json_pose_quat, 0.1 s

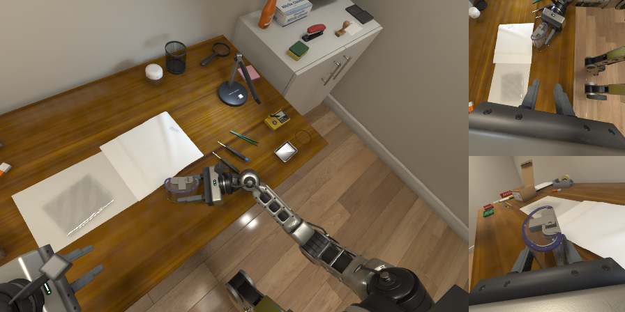R 530 -84 48, 51 80 -31, 85 -53 0, 49. L 461 168 253, 14 -55 -82, -97 10 -23, 30. Camera 340 73 780, 22 -44 -87, -63 -75 22
{"right": {"position": [0.530, -0.084, 0.048], "rotation": [0.283, -0.708, -0.392, -0.515], "gripper": 0.049}, "left": {"position": [0.461, 0.168, 0.253], "rotation": [0.129, 0.614, -0.732, 0.268], "gripper": 0.030}}

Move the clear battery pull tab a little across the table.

{"right": {"position": [0.529, -0.084, 0.048], "rotation": [0.282, -0.709, -0.392, -0.514], "gripper": 0.080}, "left": {"rotation": [0.128, 0.613, -0.732, 0.267]}}
